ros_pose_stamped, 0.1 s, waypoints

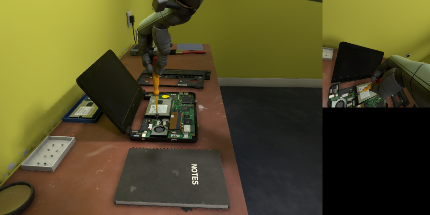R 269 472 164, 7 3 -100, 68 73 7, 4, tips 20 45 148, 31 66 150, 8 69 150, -14 52 67. Camera -289 379 359, 86 13 -49, 13 -99 -4
pose: {position: {x: 0.2690, y: 0.4717, z: 0.1636}, orientation: {x: 0.365, y: 0.930, z: 0.027, w: 0.025}}
gripper: {position: 0.0039}
thumb: {thumb_x: 0.0202, thumb_y: 0.0447, thumb_z: 0.1482}
index: {index_x: 0.0308, index_y: 0.0662, index_z: 0.1497}
middle: {middle_x: 0.0083, middle_y: 0.0690, middle_z: 0.1499}
ring: {ring_x: -0.0135, ring_y: 0.0518, ring_z: 0.0674}

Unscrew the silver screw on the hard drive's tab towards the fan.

pose: {position: {x: 0.2713, y: 0.4700, z: 0.1616}, orientation: {x: 0.172, y: 0.984, z: 0.031, w: 0.017}}
gripper: {position: 0.0000}
thumb: {thumb_x: 0.0208, thumb_y: 0.0612, thumb_z: 0.1423}
index: {index_x: 0.0285, index_y: 0.0572, index_z: 0.1461}
middle: {middle_x: 0.0081, middle_y: 0.0599, middle_z: 0.1459}
ring: {ring_x: -0.0135, ring_y: 0.0514, ring_z: 0.0677}
